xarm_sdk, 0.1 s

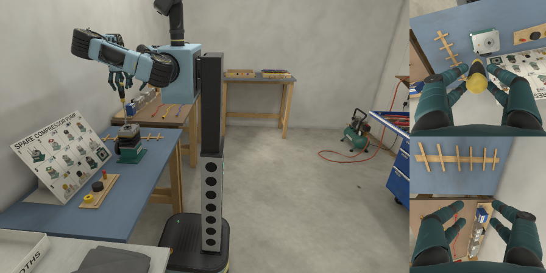R 404 -327 325, 36 -9 -93, 92 19 34, 46, tips 18 -31 131, 19 31 131, -19 31 131, -19 -31 131. L 375 -60 380, 0 0 -100, 20 98 0, 30, tips 18 23 131, 19 -23 130, -19 -23 131, -19 23 131. Base. Camera -204 1111 667, 11 -90 -42, -99 -12 0
right.set_servo_cartesian([403.8, -327.1, 324.6, 160.0, 9.0, 98.6])
right.set_gripper_position(352)
right.move_thumb(18.3, -31.0, 131.0)
right.move_index(18.6, 31.4, 131.1)
right.move_middle(-18.6, 30.7, 130.9)
right.move_ring(-18.6, -30.6, 131.1)
left.set_servo_cartesian([375.1, -60.2, 380.2, 179.9, -0.1, 168.7])
left.set_gripper_position(226)
left.move_thumb(18.5, 22.5, 130.6)
left.move_index(18.6, -23.3, 130.4)
left.move_middle(-18.6, -22.9, 130.8)
left.move_ring(-18.6, 23.1, 130.9)
base.move(0.0, 0.0, 0.0)

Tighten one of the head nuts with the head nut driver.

right.set_servo_cartesian([403.8, -327.0, 324.6, 160.0, 8.9, 98.6])
right.move_thumb(18.3, -31.3, 131.0)
right.move_index(18.6, 31.2, 131.1)
right.move_middle(-18.6, 31.5, 130.9)
right.move_ring(-18.6, -31.5, 131.1)
left.set_servo_cartesian([375.0, -60.3, 380.1, 180.0, -0.2, 168.5])
left.set_gripper_position(182)
left.move_thumb(18.5, 18.5, 130.6)
left.move_index(18.6, -19.3, 130.4)
left.move_middle(-18.6, -18.9, 130.8)
left.move_ring(-18.6, 18.1, 130.9)
base.move(0.1, -0.1, 0.0)
